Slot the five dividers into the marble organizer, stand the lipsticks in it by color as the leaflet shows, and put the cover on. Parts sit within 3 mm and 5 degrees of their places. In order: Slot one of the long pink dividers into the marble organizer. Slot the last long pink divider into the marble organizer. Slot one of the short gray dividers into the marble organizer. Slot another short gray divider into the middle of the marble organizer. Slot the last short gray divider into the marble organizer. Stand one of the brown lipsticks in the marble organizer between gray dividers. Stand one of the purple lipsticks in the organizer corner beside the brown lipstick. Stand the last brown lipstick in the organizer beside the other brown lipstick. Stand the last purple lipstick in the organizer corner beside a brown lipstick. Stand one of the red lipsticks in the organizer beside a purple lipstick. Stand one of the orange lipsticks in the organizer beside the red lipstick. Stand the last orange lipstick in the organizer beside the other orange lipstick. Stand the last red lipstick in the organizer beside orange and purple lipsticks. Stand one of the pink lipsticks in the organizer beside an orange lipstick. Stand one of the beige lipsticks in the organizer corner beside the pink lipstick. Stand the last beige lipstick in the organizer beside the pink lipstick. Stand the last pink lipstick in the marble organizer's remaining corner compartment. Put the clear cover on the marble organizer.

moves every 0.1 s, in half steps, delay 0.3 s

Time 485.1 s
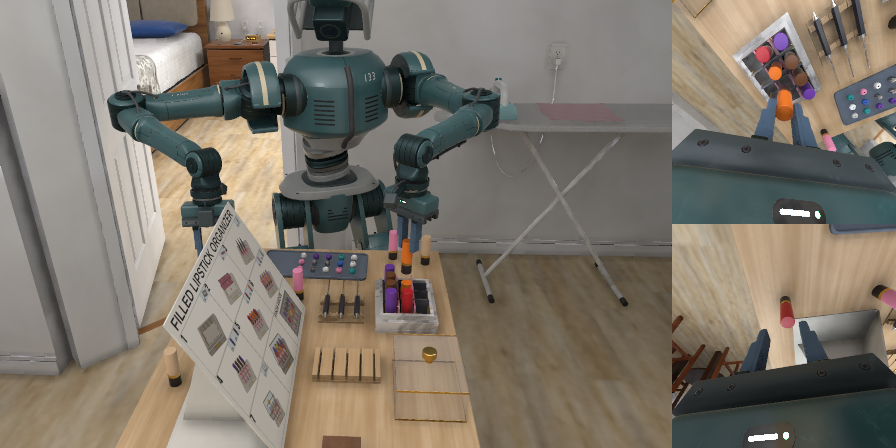C526 R429660528502599483600500508042e374590587 L537647515500600500433500574022e584589575

R500526500 L500550500
R500514500 L499526502
L500512500
hold
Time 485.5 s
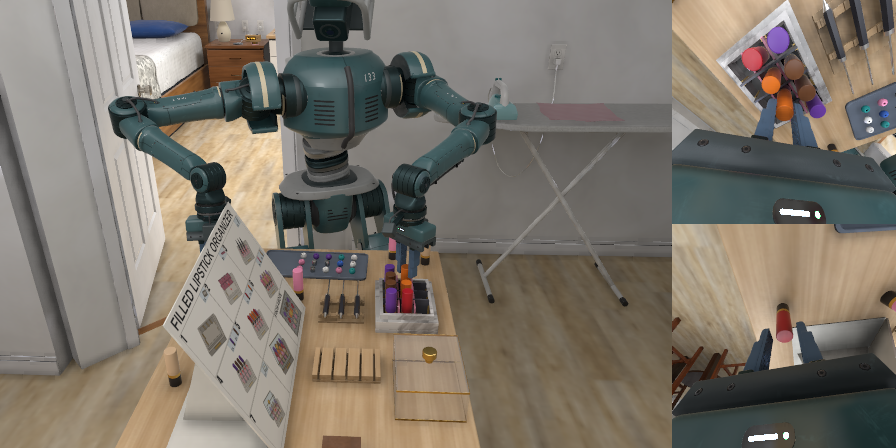C526 R430669527501599483600500508031e375593584 L537664515500600500434501575022e582597575

hold
hold
R500500500500500500482 L502502501500500500511
hold
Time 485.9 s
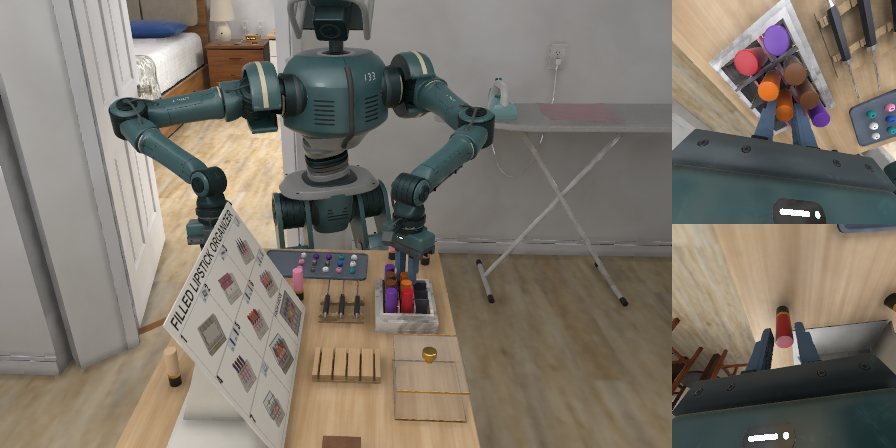C526 R430671527501599483600500508031e375593583 L537667516500600499434501575022e582599575

hold
hold
hold
hold
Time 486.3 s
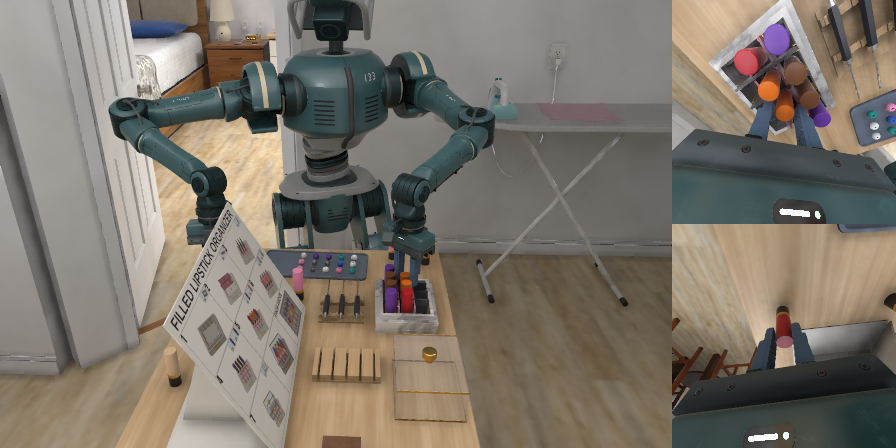C526 R430671527501599483600500508022e375593583 L537668516500600500434501575033e582599575

R500478500 L500478500
R500452500 L501452503
R506418500500502500500 L503426519500504500500
R517396501500504500500 L508414542500510500509
R543394500500512500500 L514428575500524500500
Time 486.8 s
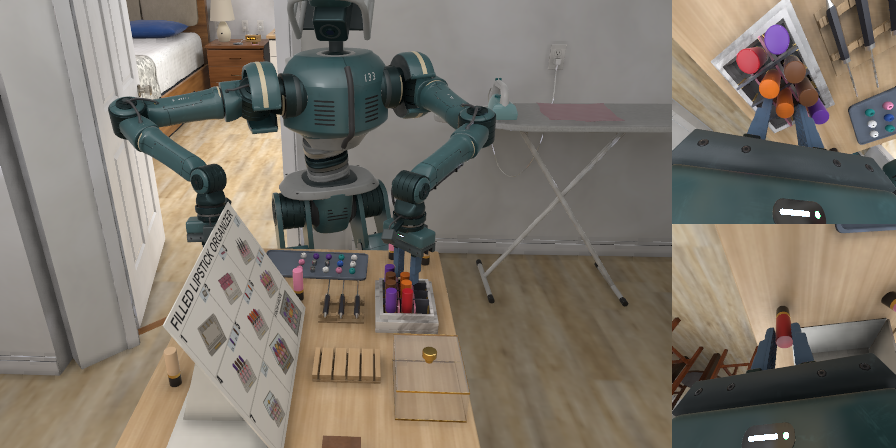C526 R430668527501599483600500508022e375593584 L537664516500600499434501575033e582598575

R572410499502518501500 L520456603500538500500
R598442497502524501500e552536405 L524478620502548501500
R614470495502528501500 L524492625504554502500
R623488495502532501500 L524500625504556502500
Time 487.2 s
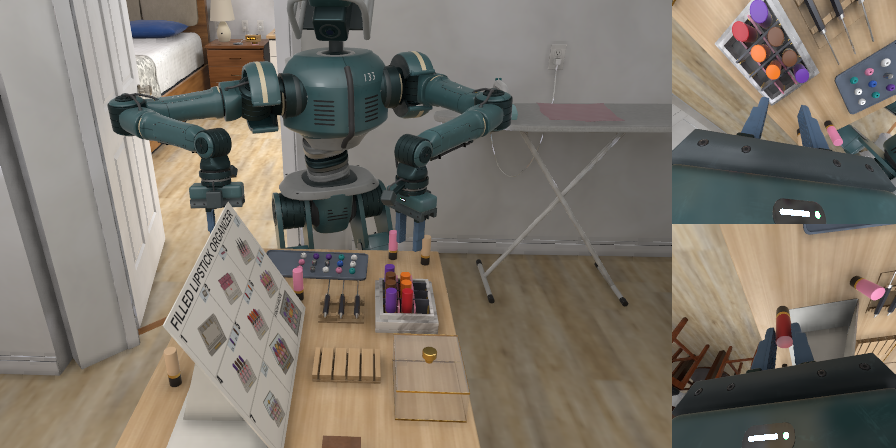C526 R437647527501599483600499501022e375591583 L539649528501600499444502583042e592590578

R625496495503534499500 L522502624502554501500
R624500497501534498500e611512409 L523506622503548499500e553494554
R626500498500536500500e611482420 L522510615503540499500
R624500497498536499500e614462432 L515516584502524501500
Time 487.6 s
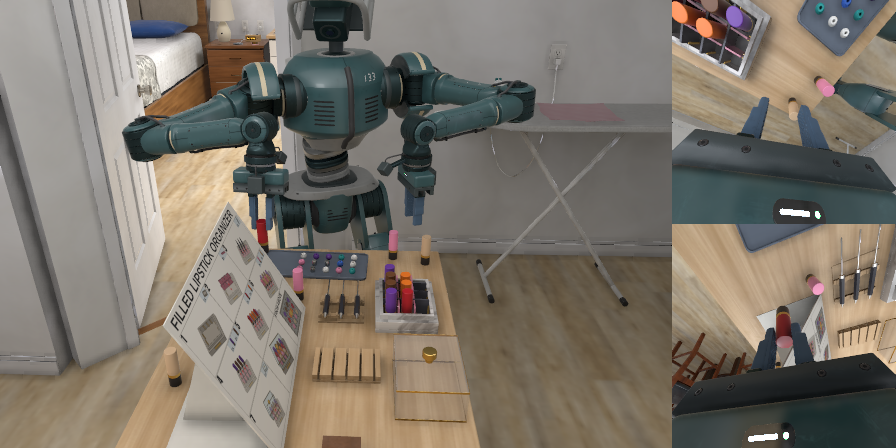C526 R462640526497599485598500480022e391599561 L545647554500600499480501598042e609588590

R624500497498536499500e620464446 L509522551502512501500
R625500495501536498500e625468459 L505518526
R623500495501534498500e626476472
R624500497498530499500
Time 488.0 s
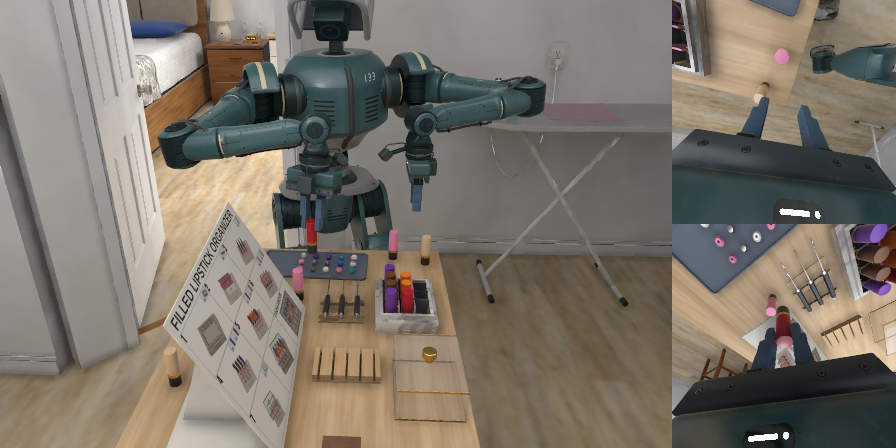C526 R489640526492599486589500454022e416597543 L549650575500600499504501600042e619587601

R624504497498528499500
R623510496498524499500
R612518496498518499500
R579530498498510499500
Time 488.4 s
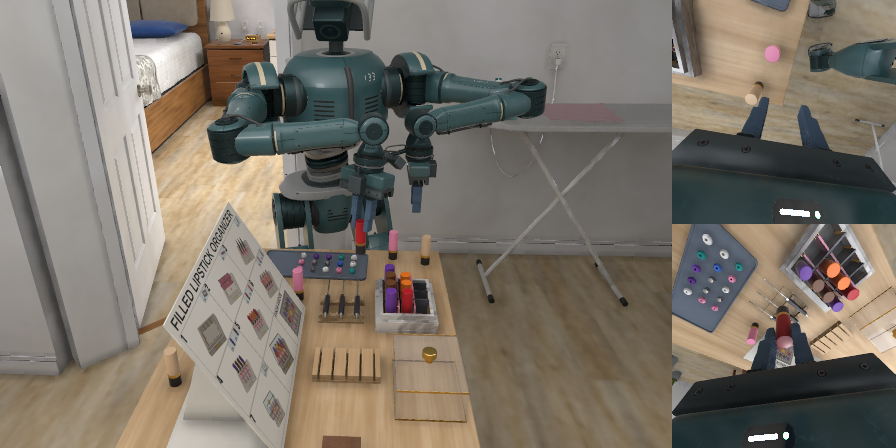C526 R516641525488599488575501434022e444592536 L549651577500600500506500600042e620589603

R542538498499504497500
R514526497
R503510499
hold
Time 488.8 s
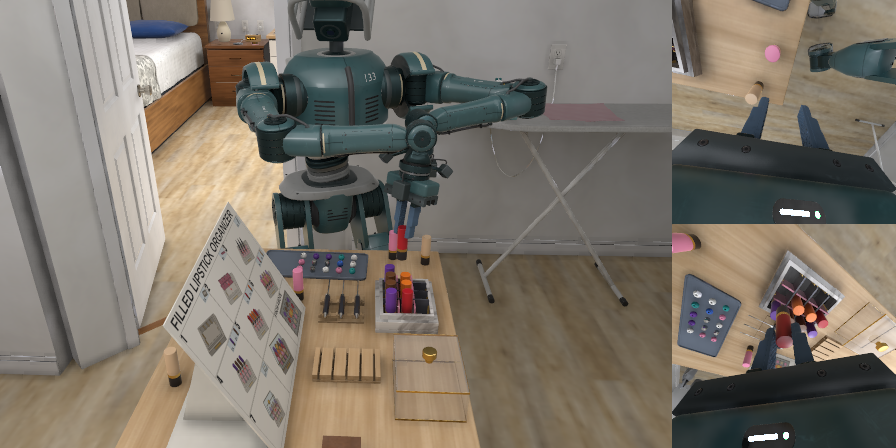C526 R537645524486598489567501426022e468593539 L549651577500600500506500600042e620589603

L500500500
hold
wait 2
R500522500
R502546501499500502500
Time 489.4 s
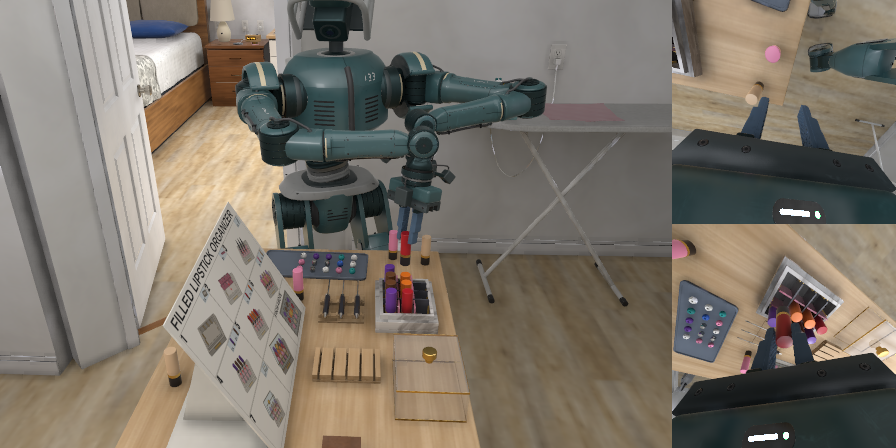C526 R538648524488599489567500426022e469595539 L549651577500600500506500600042e620589603

R502572501
R500584500
R499574502
R500550500
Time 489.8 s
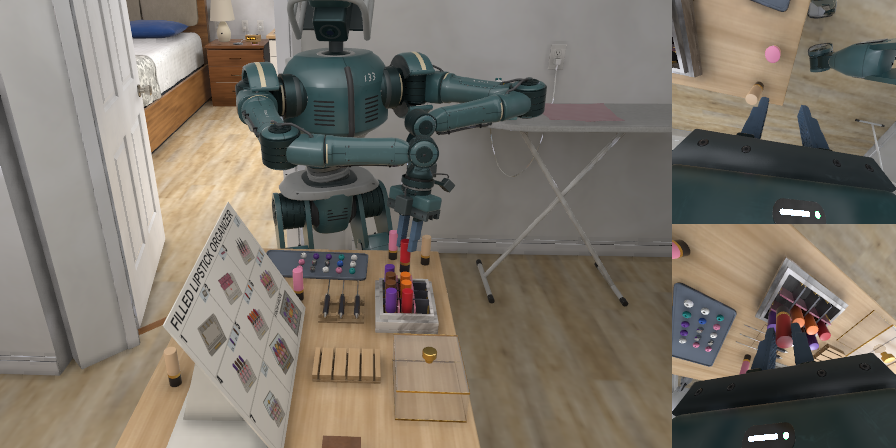C526 R538654524487598489567500426022e470597540 L549651577500600500506500600042e620589603

R500526500
R500512500500500500512
hold
hold
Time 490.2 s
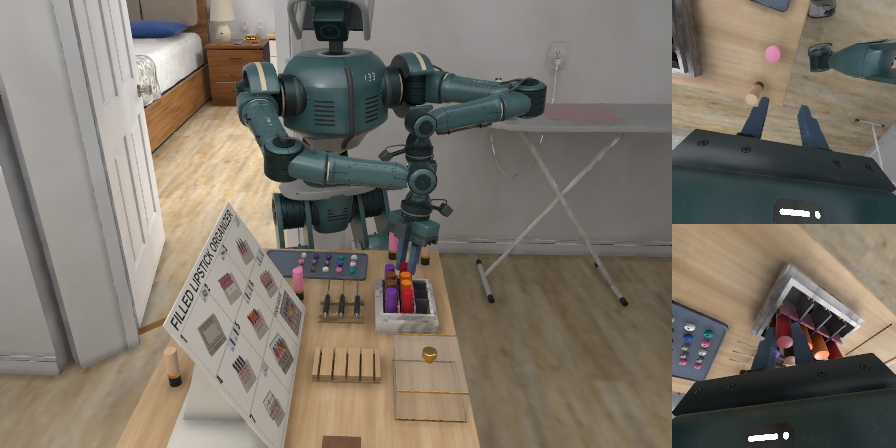C526 R538668525487598488567500426022e471605541 L549651577500600500506500600042e620589603

hold
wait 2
R500480500 L486504492
R498456499 L470510483
R487430495 L450516475
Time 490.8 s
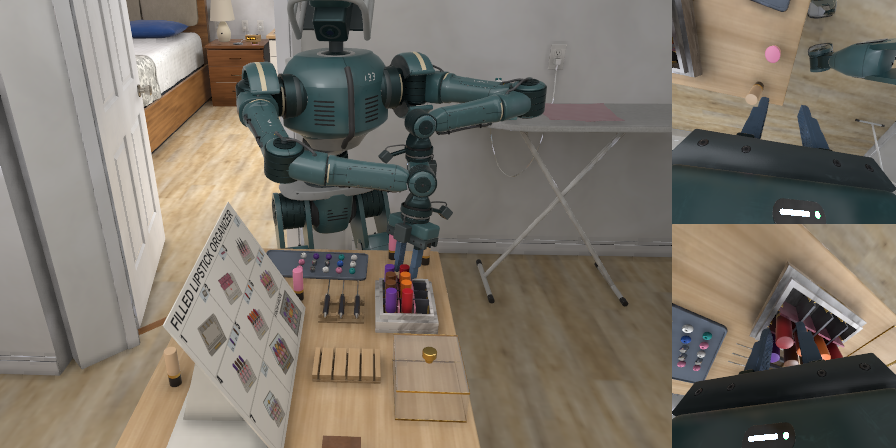C526 R538669525487598488567500426034e471606541 L549651577500600500506500600042e620589603

R472416489501500498509 L439524470
R446422480504500495500 L450528475
R419444471507500494500 L471526486
R402468464508500492500 L490516494
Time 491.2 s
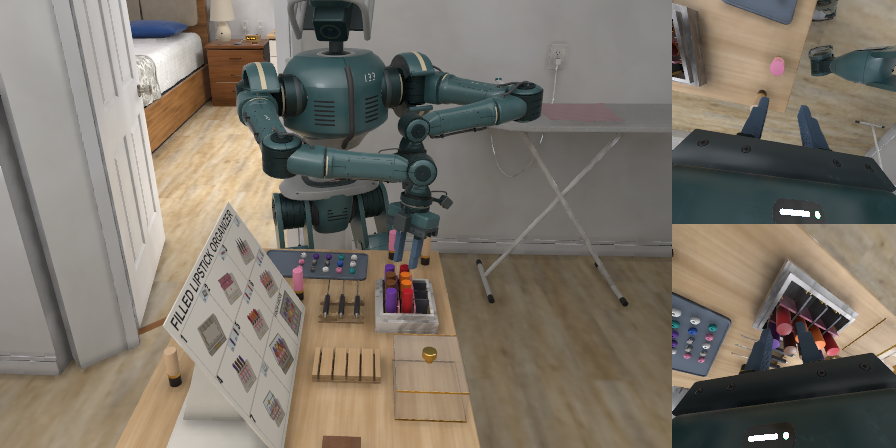C526 R537663524487598488567500426034e469601540 L545653575500600500505500600042e615590596

R397486462508500492500 L498506499
R393498460510500491500
R393502460510500491500
R397504462508500492500
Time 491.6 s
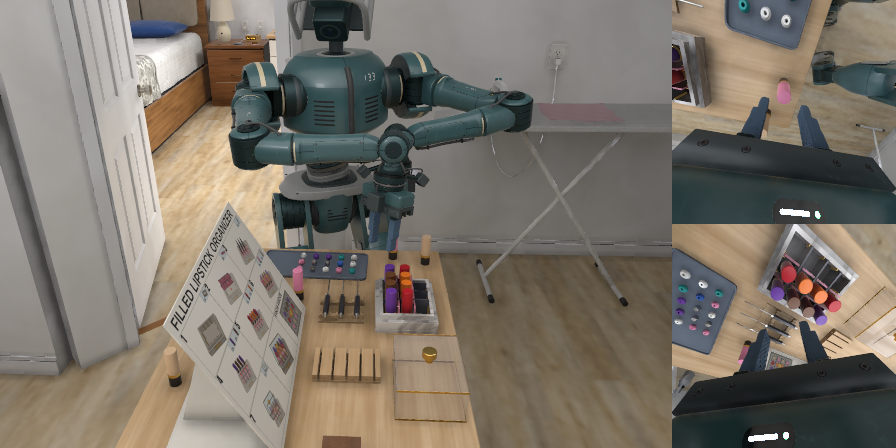C526 R521648518492599492567500426043e451596536 L536658570500600500506500600042e608594589

R406508466505500493500
R431516474
R461522484
R483516493502500501500
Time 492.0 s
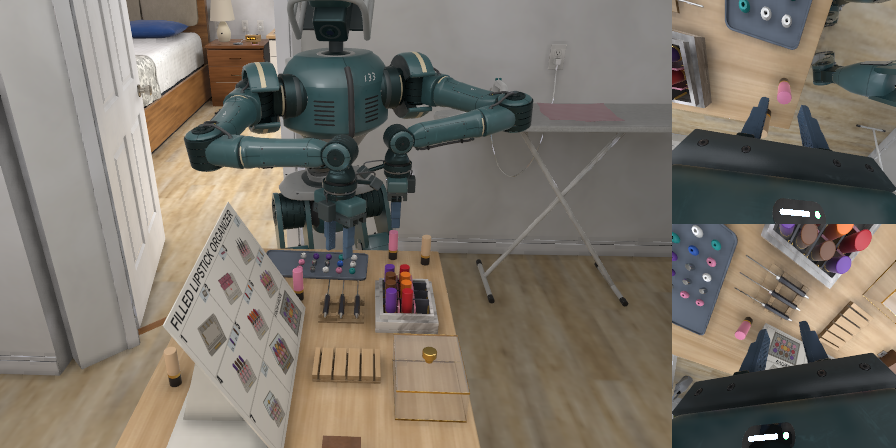C526 R498648510498600498567500426043e429597538 L536658570500600500506500600042e608594590

hold
hold
hold
L500512500
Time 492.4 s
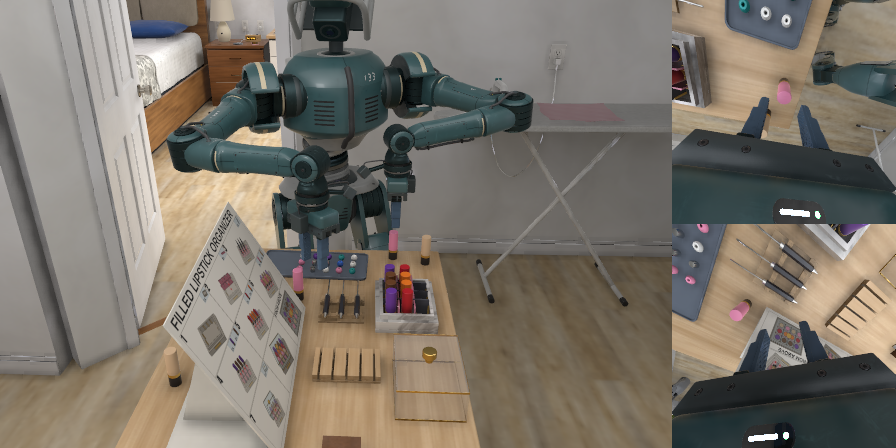C526 R487651506500600500567500426043e421599541 L536658570500600500506500600042e608594590

L501526498
L501540498
L500546500500500500489
L501540503
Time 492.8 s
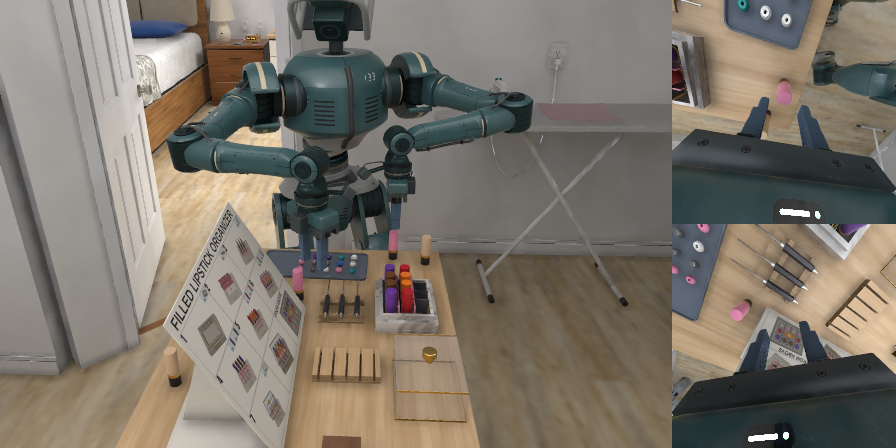C526 R487651506500600500567500426043e421599541 L536659570500600499506501600042e608594590

L502526501
L500514500
hold
hold
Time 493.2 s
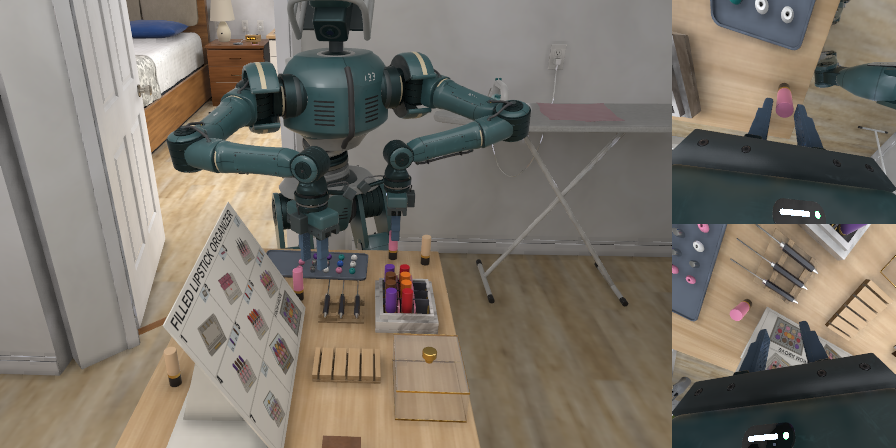C526 R487651506500600500567500426043e421599541 L536669570500600500506500600031e607599590

L500498500500500500482
hold
L501500498
hold
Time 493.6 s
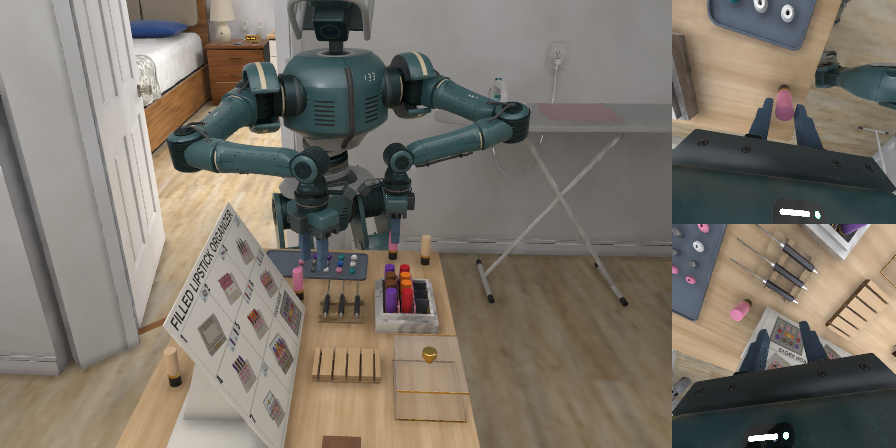C526 R487651506500600500567500426043e421599541 L536670570500600500506500600031e607600590

hold
hold
L500480500
L501454498
L502420490
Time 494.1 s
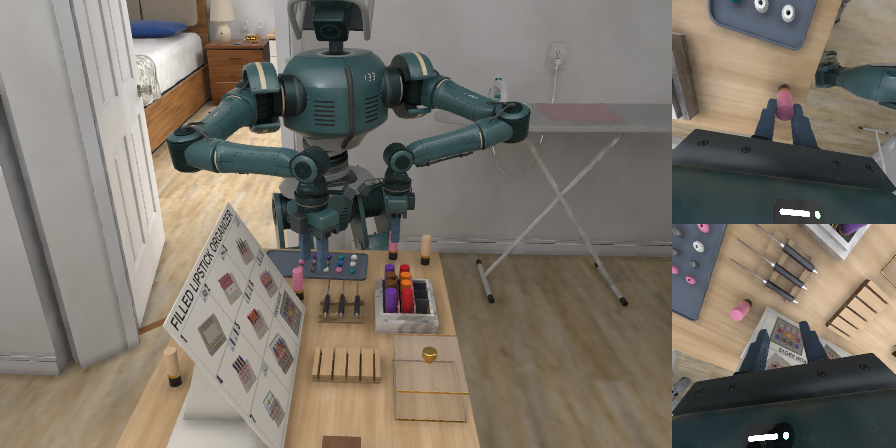C526 R487651506500600500567500426043e421599541 L536670570500600500506500600022e607600590

L503400477
Re500500500 L508402449e496442494
L514420419e490450492
L517450395
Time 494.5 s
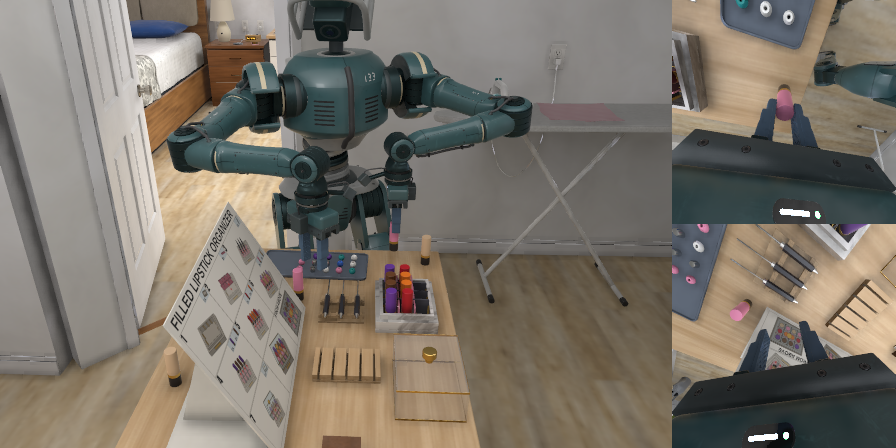C526 R487651506500600500567500426043e421599541 L536660569500600500505500600022e608595590

L520476383
L522494379
L522502379
L522508379
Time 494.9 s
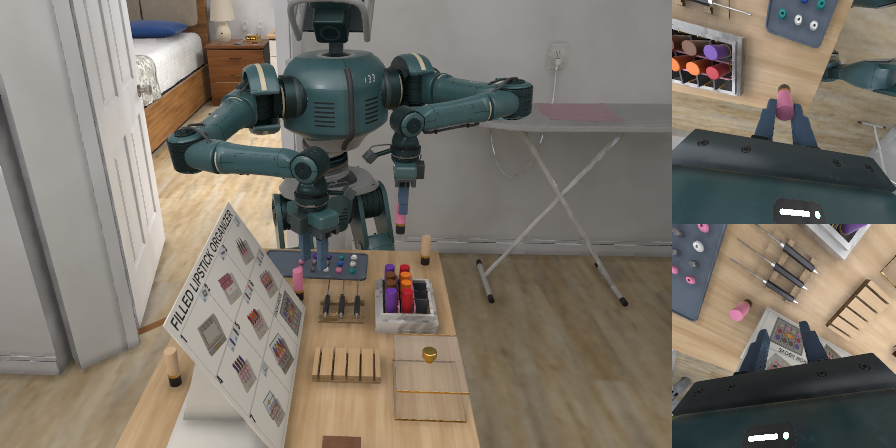C526 R487651506500600500567500426043e421599541 L539643553500600500506500600022e606585588

L519512387
L515520417
L509526452
L505520478
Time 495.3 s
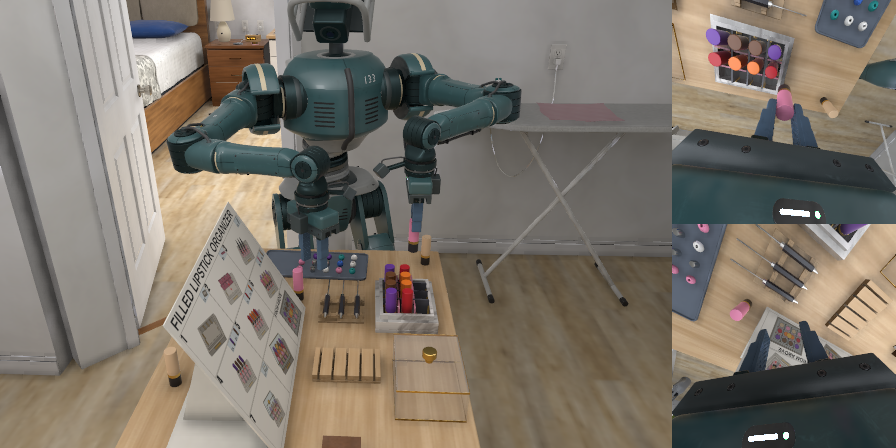C526 R487651506500600500567500426043e421599541 L543642527500600501506499600022e596586581

hold
L500502500
hold
hold
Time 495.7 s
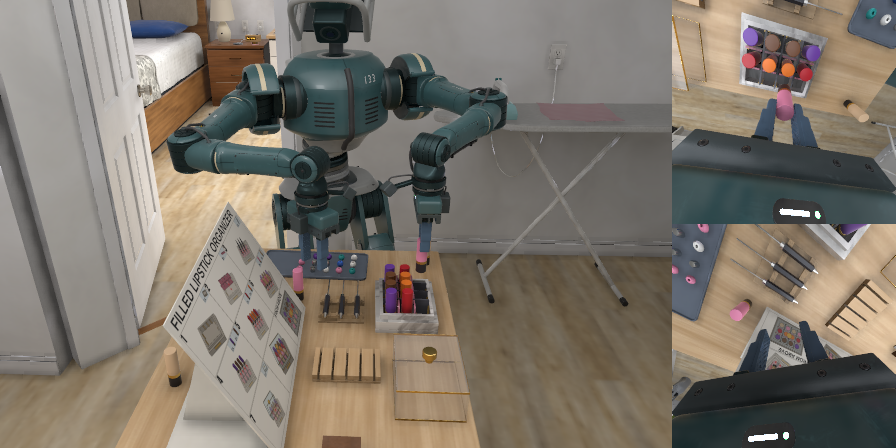C526 R487651506500600500567500426043e421599541 L545646515500600500506500600022e588589577

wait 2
L500522500
L501548503
L499572502
L500584500
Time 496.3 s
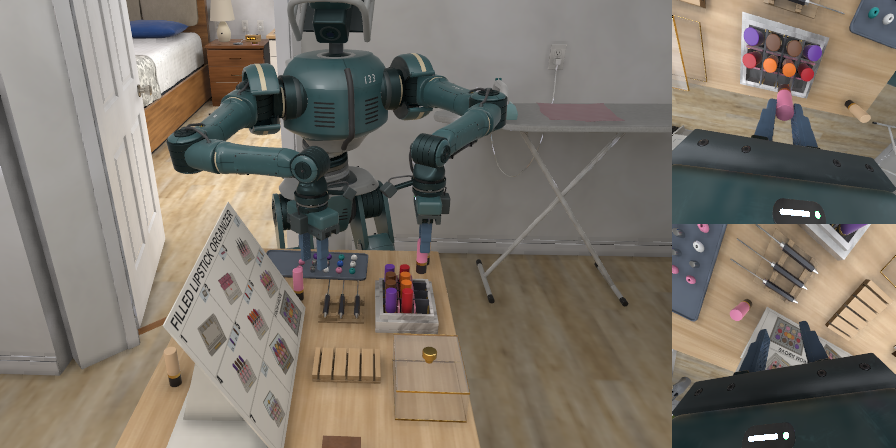C526 R487651506500600500567500426043e421599541 L545646515500600500506500600022e588589577

L500574500
L500552500
L500526500
L500510500498500499511
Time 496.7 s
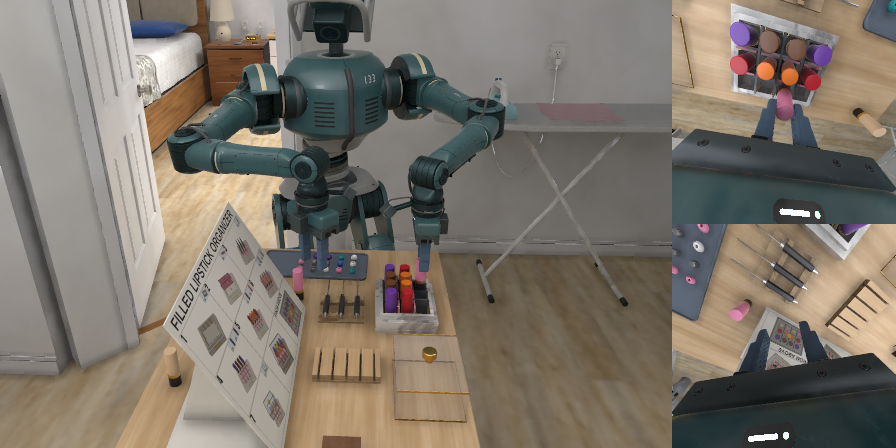C526 R487651506500600500567500426043e421599541 L545660515500600500506500600022e588596576

hold
L502502501
hold
hold
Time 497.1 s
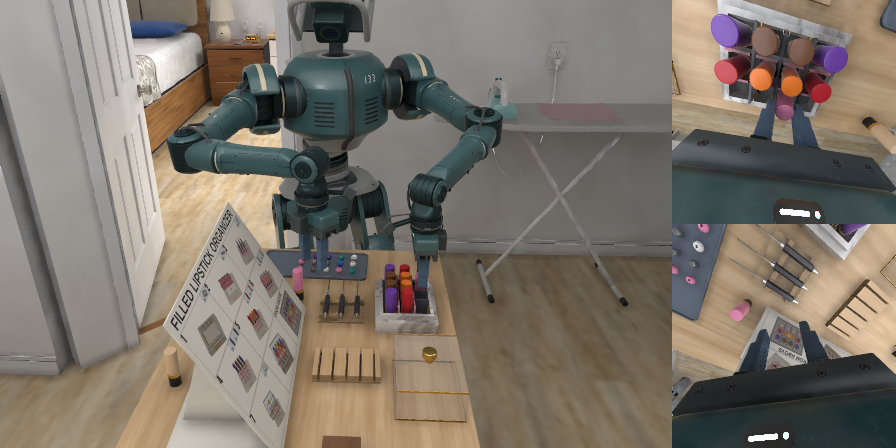C526 R487651506500600500567500426043e421599541 L545668515500600499506501600028e587600576

hold
R500478500 L500480500
R499450502 L500458500
R496414509 L498430499
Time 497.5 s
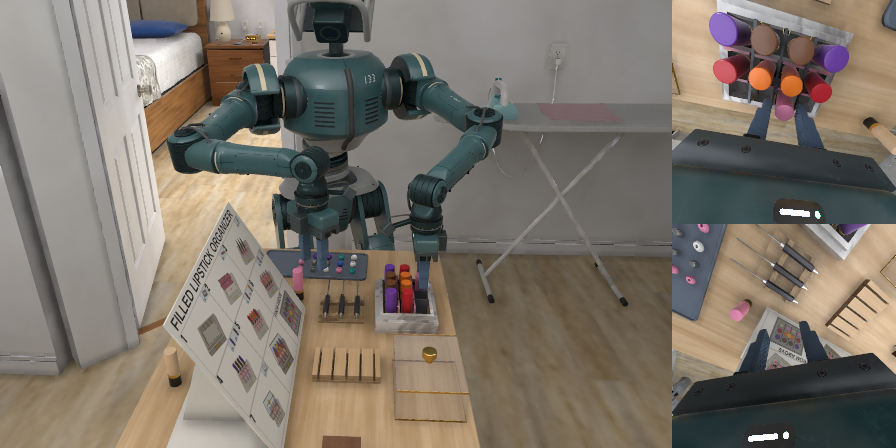C526 R487651506500600500567500426043e421599541 L546668515500600499506501600033e587600577

R488396523 L498420499502500501500
R474414552 L500454500
R462450575 L500500500
R467492564 L500516500
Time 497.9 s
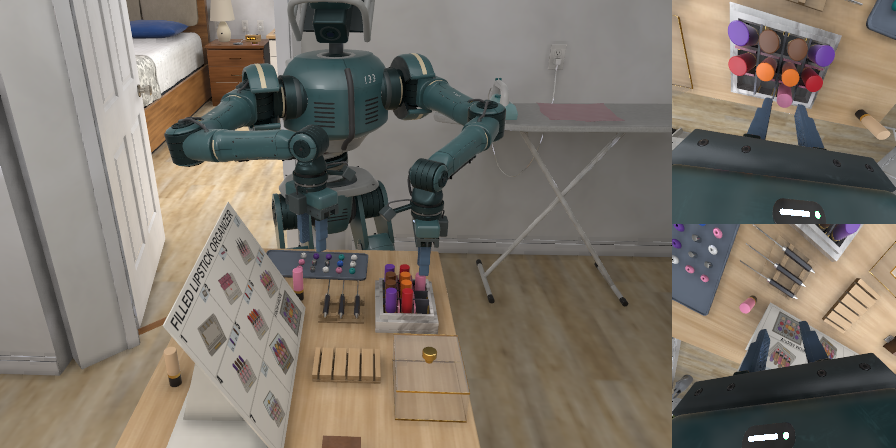C526 R487638507500600500567500426043e420595541 L545657515500600499506501600033e588596577

R481520542
R493520521
R497508507
R499502502
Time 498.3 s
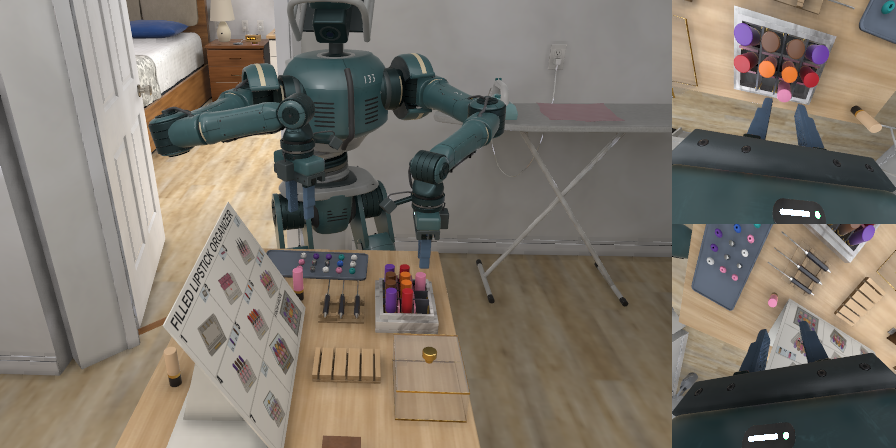C526 R480629520500600500567500426043e412591544 L546655515500600500506500600033e588594576

hold
hold
B497498502
B491493505
B484487508
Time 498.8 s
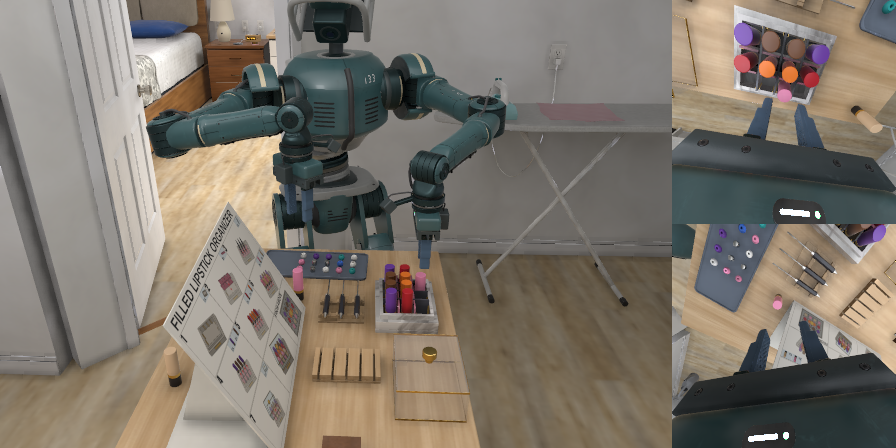C526 R480631522500600500567500426043e410592545 L546655515500600500506500600033e588594577

B478481511
B473477515
B468473518
B464469519
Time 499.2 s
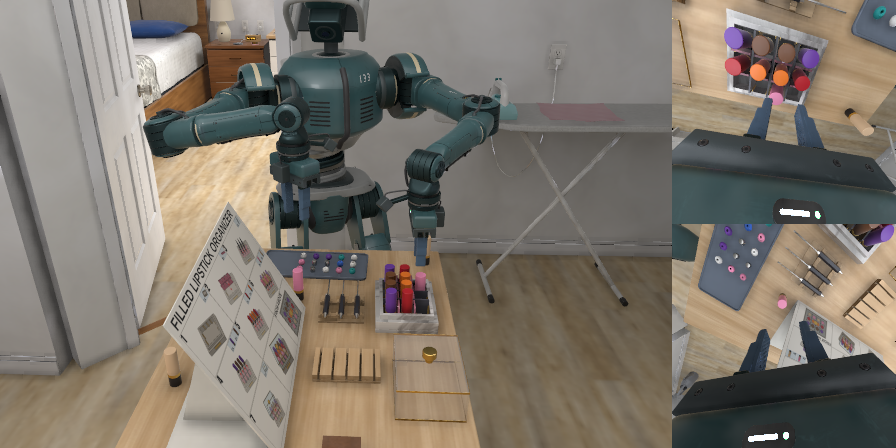C526 R477631525500600500568500427043e407592546 L543655519500600500504500600033e585594580

B461466521
B459465523
B457464523
B457463523
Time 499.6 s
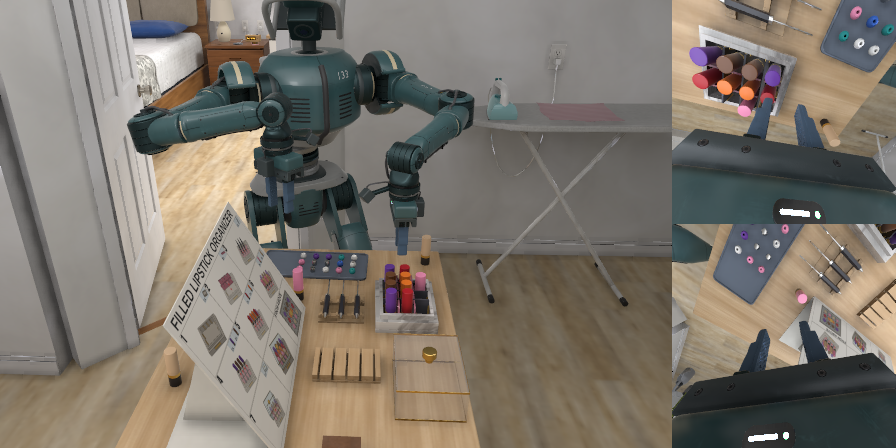C526 R467631534500600500572500431043e397592551 L533655532500600500498500600033e573594594

B457462523
B459464523
B461467522
B464469520
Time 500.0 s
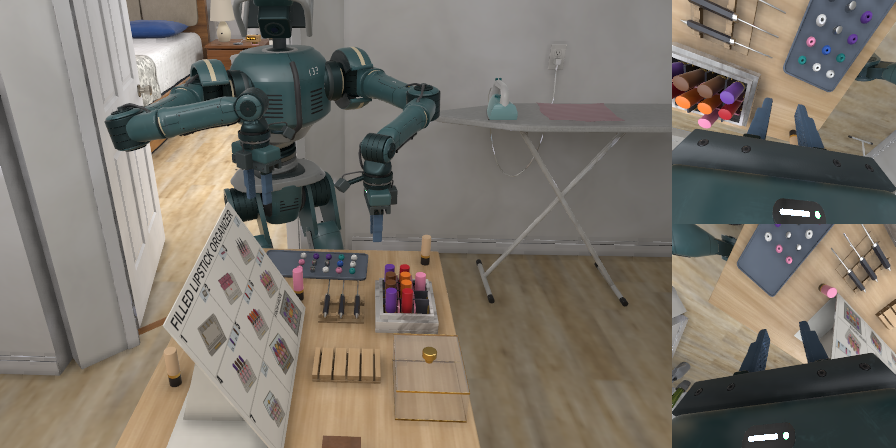C526 R454631545500600500577500436043e383592557 L520655547500600500491500600033e556594612

B468473517
B473477515
B478482512
B484486509
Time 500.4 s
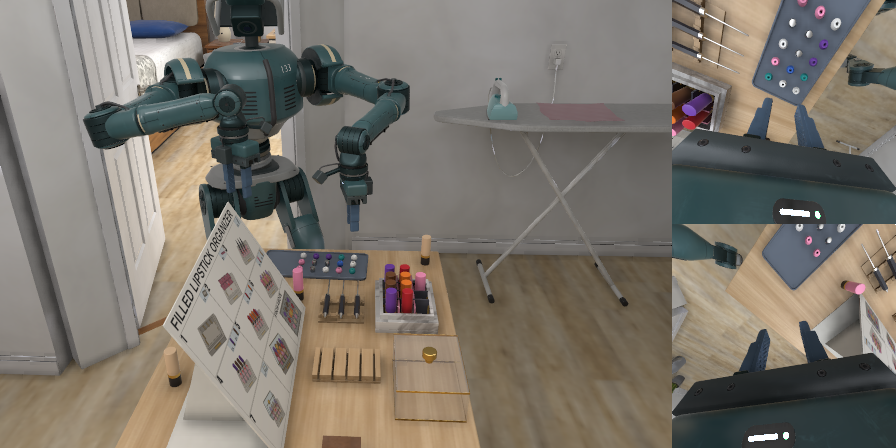C526 R441631554500600500581500441043e370592562 L507655560500600500485500599033e538594628

B490492505
hold
B500498501
B501495503
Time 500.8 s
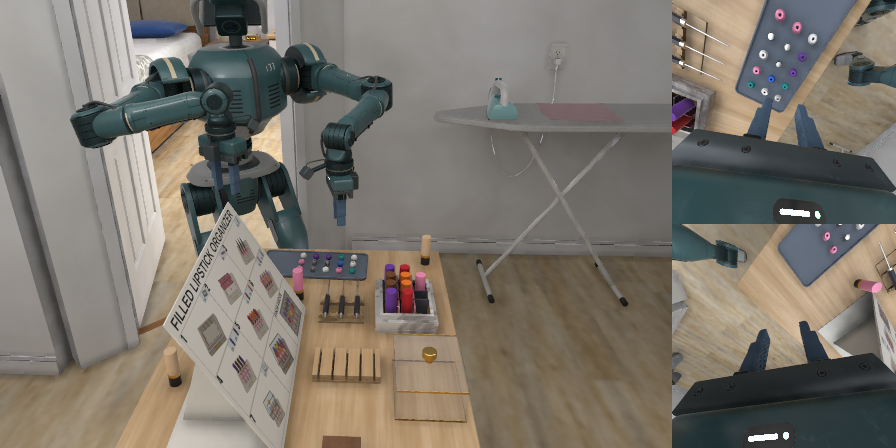C526 R435631558500600500583500444043e362592564 L500655567500600500482500598033e528594637

B500491506
B499488508
B498485510
B498482511
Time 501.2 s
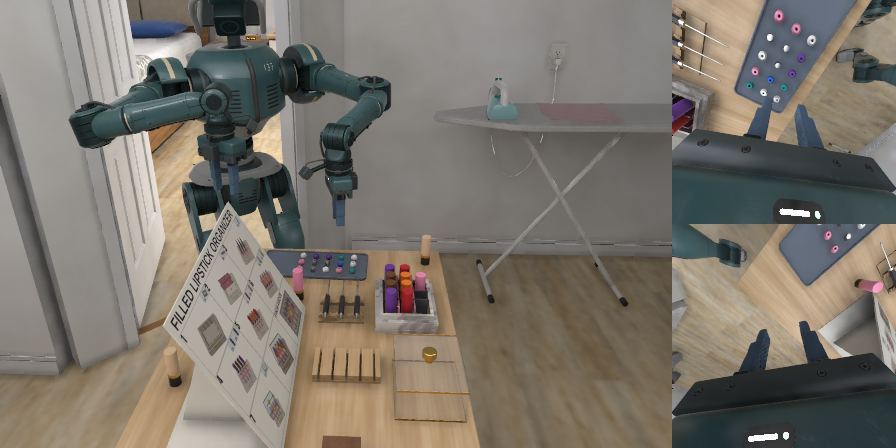C526 R434631557500600500583500444043e361592563 L500655567500600500481500598033e526594637

B499479513
B499476515
B499474517
B499472519
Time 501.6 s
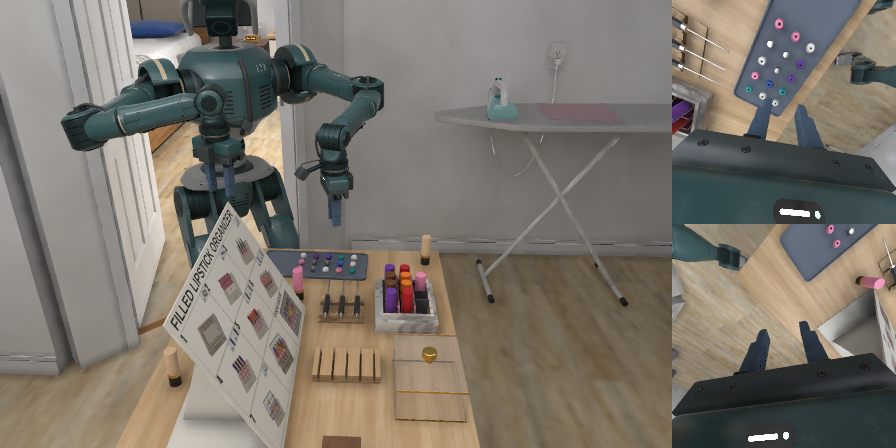C526 R432631555500600500585500447043e358592559 L497655566500600500478500598033e522594637

B499469520
B499467521
B499465522
B499464524
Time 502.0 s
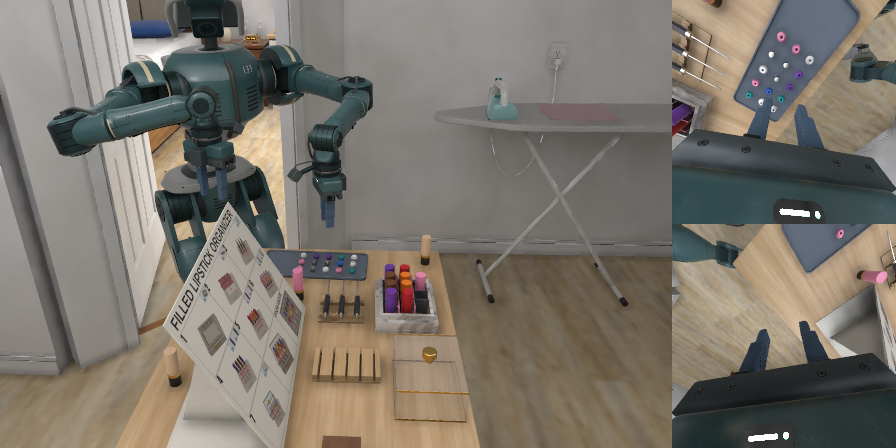C526 R428631550500600500587500452043e355592550 L493655564500600500473500596033e514594637

B498463525
B498462525
B499462525
B499461525
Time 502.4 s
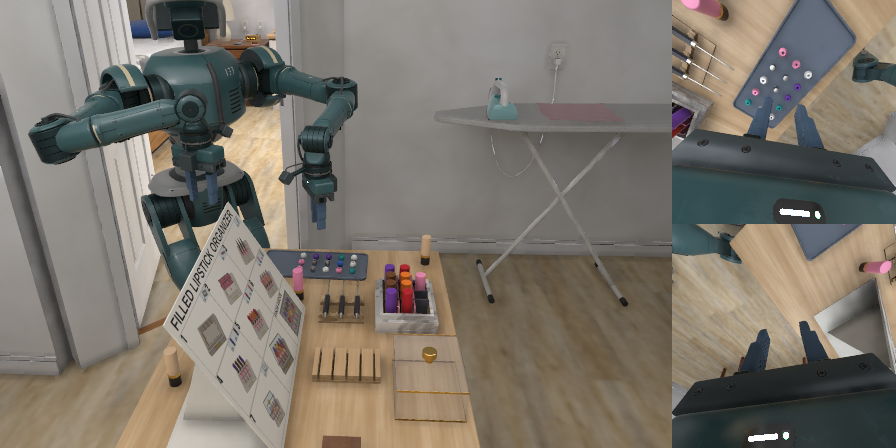C526 R424631543500600500591500458043e351592538 L487655562500600500466500594033e504594636

B499461525
B499461525
B499462525
B498462525
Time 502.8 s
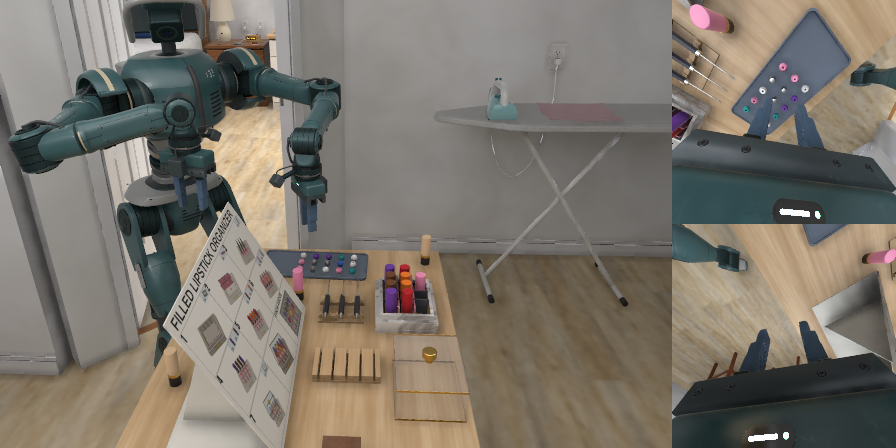C526 R420631535500600500594500465043e347592525 L481655559500600500459500591033e492594634

B498463524
B499465523
B499467522
B499468520
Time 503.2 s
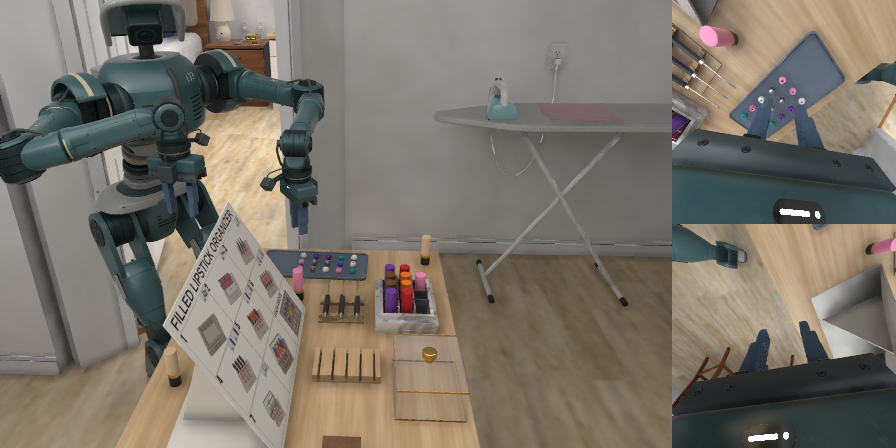C526 R416631527500600500596500472043e345592511 L476655555500600500452500588033e481594631

B499470519
B499473518
B499476516
B499478514
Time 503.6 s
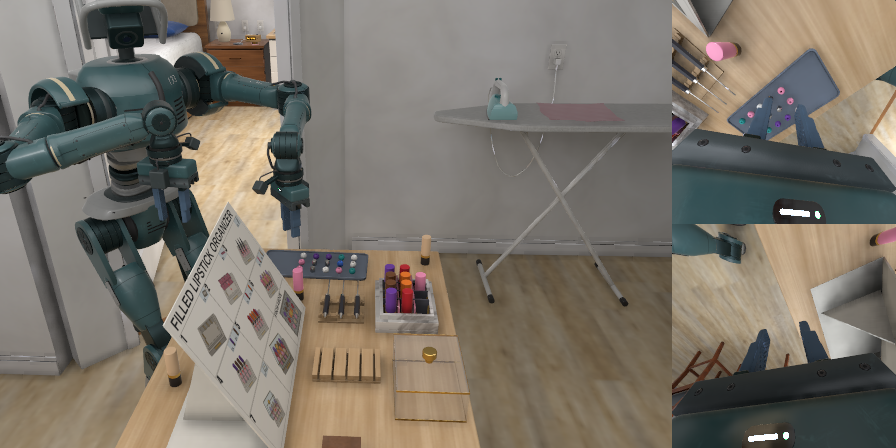C526 R414631519500600500598500478043e343592499 L471655552500600500447500585033e471594627

B499480513
B499483511
B499487509
B499490506
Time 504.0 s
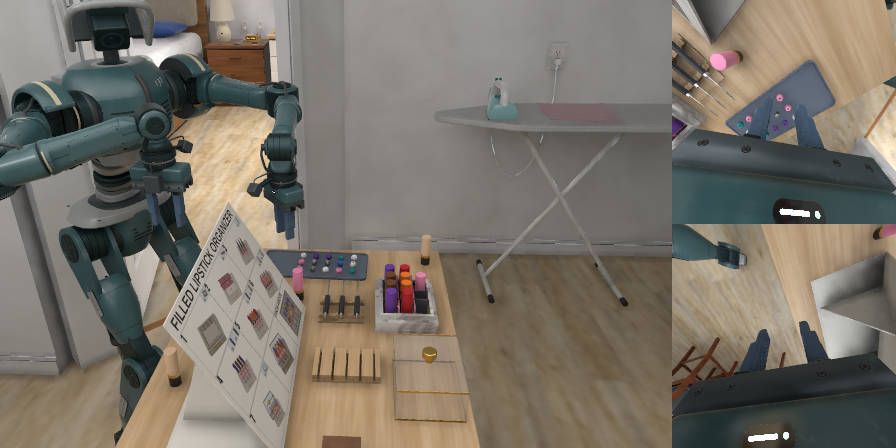C526 R412631514500600500599500483043e343592490 L468655549500600500443500582033e464594624

B500494504
B500497502
hold
hold
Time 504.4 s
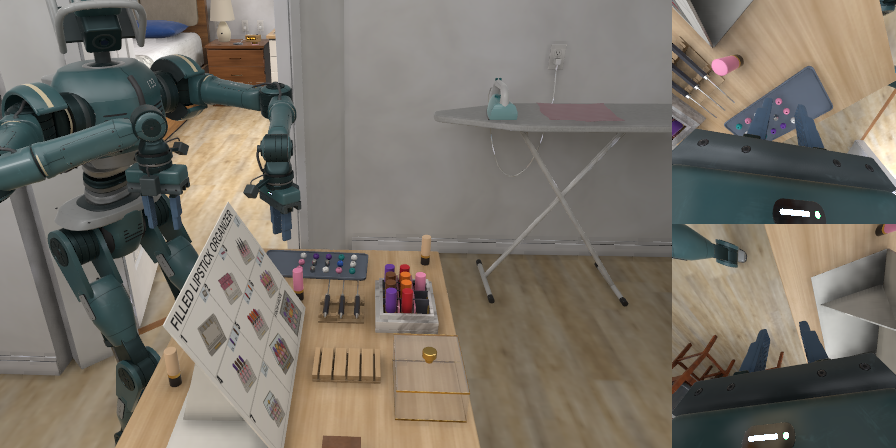C526 R411631511500600500599500485043e342592485 L466655548500600500441500580033e460594623

hold
hold
R505508483501508498500
R509516463501518498500
R513528436502536494500
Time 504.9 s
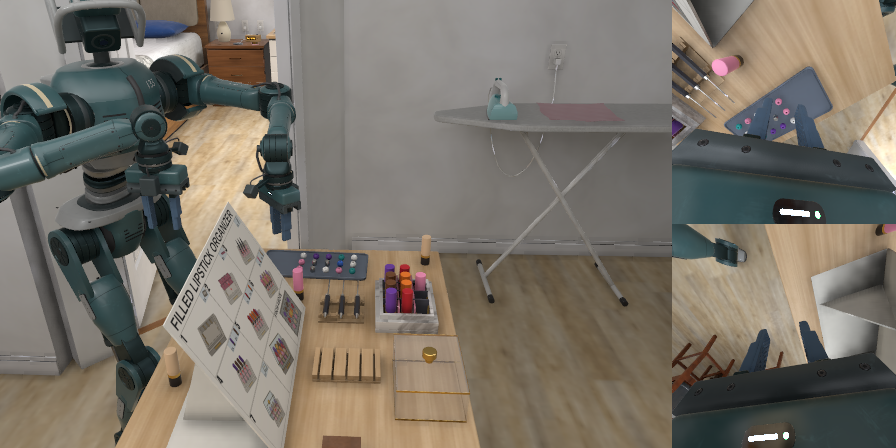C526 R411631511500600500599500486043e342592484 L466655548500600500440500580033e460594622

R519536417502552490500
R522540410502564490500
R521540411505570489500
R522538414507572488500
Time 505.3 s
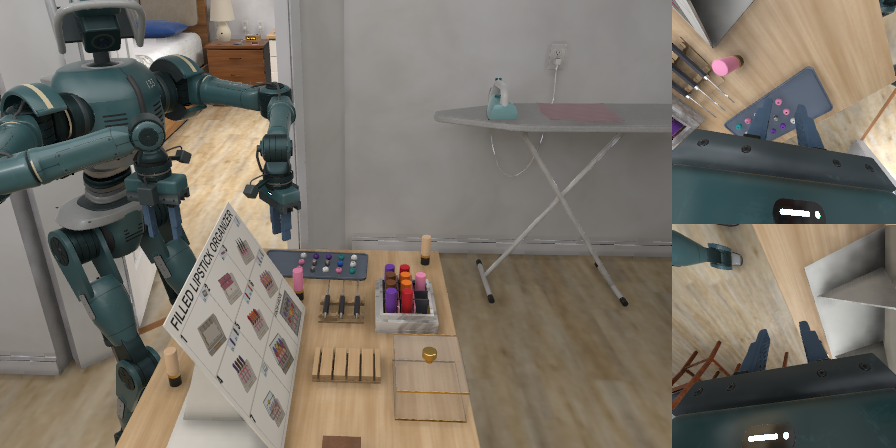C526 R413635503502600501596498471043e340594484 L466655548500600500440500580033e459594622

R522536416507572488500
R522536414509572489500
R523538412511570489500
R522544410511564489500
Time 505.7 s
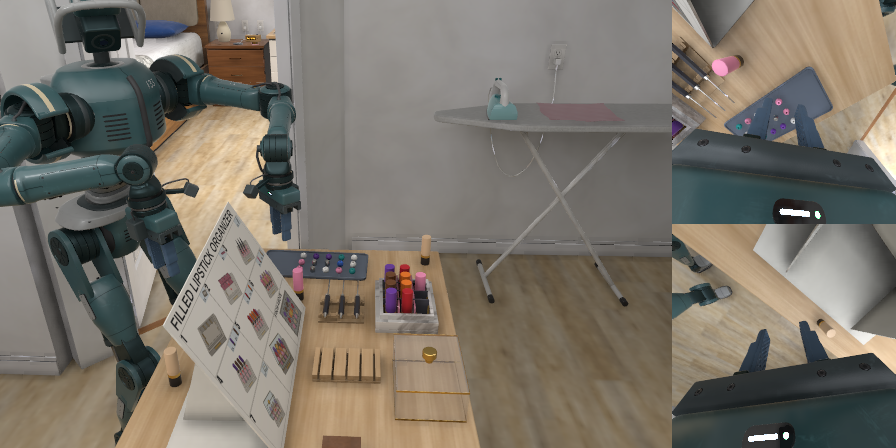C526 R418643484510599501569494428043e337597483 L466655548500600500440500580033e459594622

R522548414511556489500
R516544435508536492500
R510536465503516497500
R505520487
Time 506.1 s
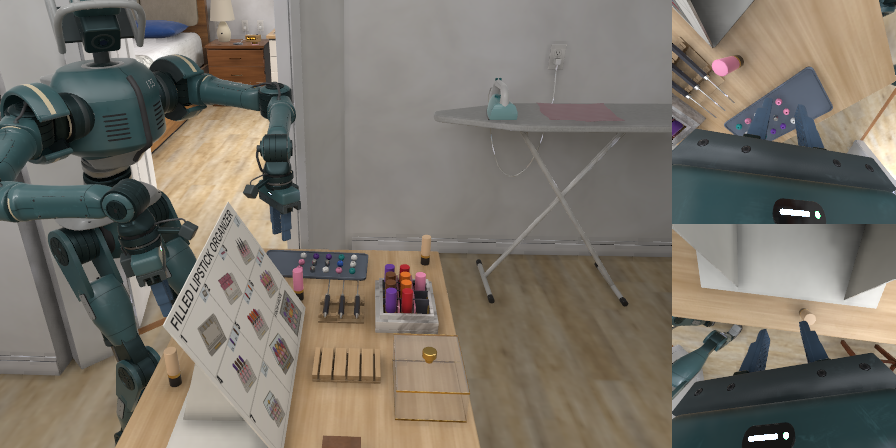C526 R422652465518598502524497403043e339601484 L466655548500600500440500580033e459594622

R502506496498502499500
hold
hold
hold
